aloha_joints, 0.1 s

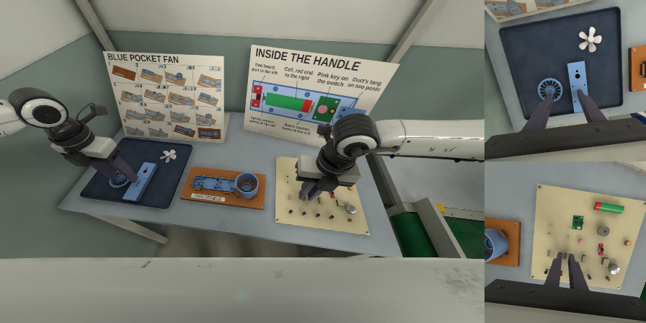R joints 89 53 -105 127 -100 78 -96, 343 -198 28, 0 0 -100, -14 -99 0, 16. L joints 100 75 -112 110 88 -77 26, 400 383 45, 0 0 -100, -15 -99 0, 62. Torso joints 344. Base. Head 0 55. Camera 142 0 496, 57 0 -82, 0 -100 0
[1.738, 1.302, -1.957, 1.921, 1.538, -1.345, 0.462, 0.48, 1.545, 0.922, -1.824, 2.222, -1.748, 1.365, -1.684, 0.13, 0.344, 0.000, 0.000, 0.000, 0.000, 0.960]

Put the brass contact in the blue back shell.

[1.738, 1.302, -1.957, 1.920, 1.538, -1.345, 0.462, 0.48, 1.535, 0.921, -1.829, 2.220, -1.761, 1.357, -1.682, 0.13, 0.344, 0.000, 0.000, 0.000, -0.001, 0.959]
